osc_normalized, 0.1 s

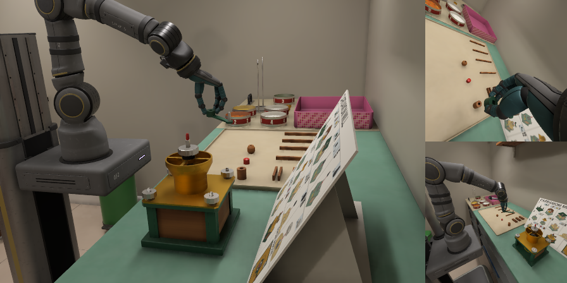R 433 41 1003, 0 1 -100, 82 57 1, 17, tips 13 24 105, 20 52 105, 5 54 106. Base. Camera 710 -876 1203, -28 92 -29, 96 27 -6

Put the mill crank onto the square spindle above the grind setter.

[0.015, -0.128, 0.033, -0.006, -0.004, -0.115, 0.96, 0.000, 0.000, 0.000, 0.000, 0.000, 0.000, 0.000, 0.000, 0.000, 0.000, 0.000, 0.000]
